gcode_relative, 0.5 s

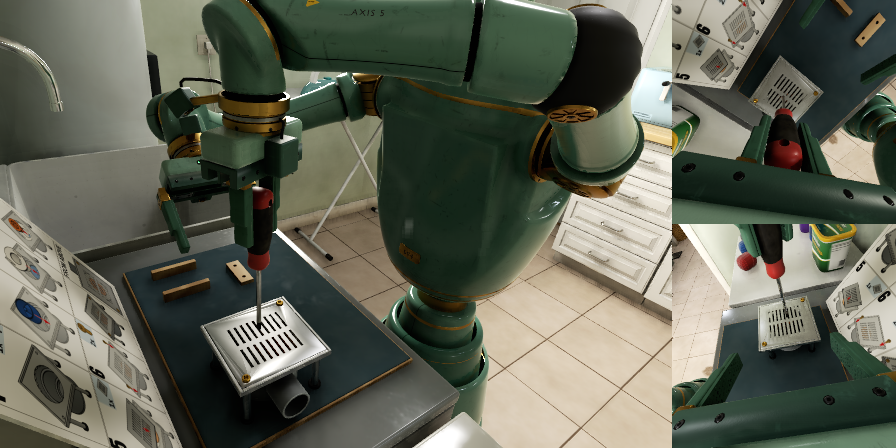R 550 -13 180, 1 80 -60, 100 0 2, 110. L 559 105 250, 0 1 -100, -91 -41 -1, 33. Base. Camera 754 494 499, -55 -68 -48, -81 59 8

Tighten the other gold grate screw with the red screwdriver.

T2 G91 G1 X21.1 Y18.0 Z0.6 A-0.6 B-0.6 C61.8 S23.1
